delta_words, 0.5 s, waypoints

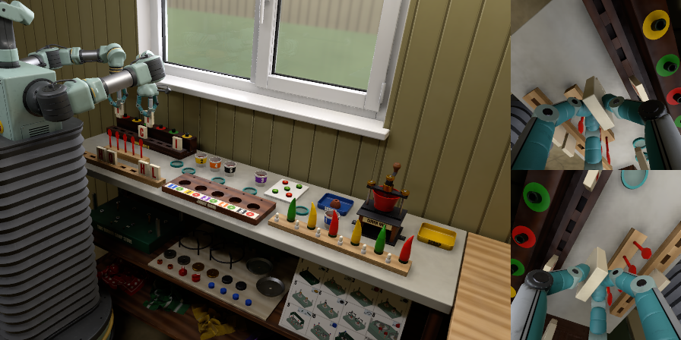R -441 608 1839, -1 100 0, -52 -1 -85, 7, tips 0 -16 145, 4 8 143, -6 7 142. L -607 606 1940, -1 100 0, 52 1 85, 7, tips 0 16 145, 5 -8 142, -5 -8 143. Base. Camera 809, 3 42 91, 100 -7 0

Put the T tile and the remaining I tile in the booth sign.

R right 32 down 82 away 56 tipaway 0 open 28t500533477i469477466m530478469 L right 32 down 83 away 58 tipaway 0 open 26t500467477i472521470m530522468 B500500500
